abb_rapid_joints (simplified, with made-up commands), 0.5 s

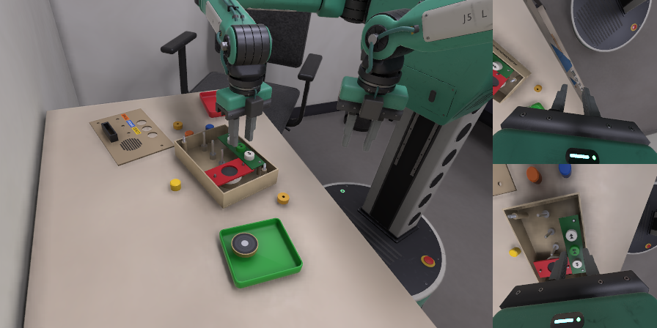R joints 91 34 -93 107 89 -87 -19, 544 -107 74, 1 0 -100, -100 -4 -1, 31. L joints 128 26 -121 129 111 -62 129, 400 84 133, 0 0 -100, -65 76 0, 30. Torso joints 497. Base. Camera 902 397 506, -46 -62 -63, -83 56 6
T_ROB_R: MoveAbsJ [90.8,33.8,-92.9,107.2,89.3,-87.2,-18.9], v10, fine, tool0;
T_ROB_R: g_MoveTo 30.8;
T_ROB_L: MoveAbsJ [127.7,26.3,-120.5,129.0,110.9,-61.6,128.9], v10, fine, tool0;
T_ROB_L: g_MoveTo 29.9;
Set_torso [496.7];
Set_base [0.0,0.0,0.0];

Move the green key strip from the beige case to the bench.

T_ROB_R: MoveAbsJ [89.3,33.8,-93.6,107.2,87.6,-86.0,-18.8], v40, fine, tool0;
Set_base [0.0,-0.1,0.0];
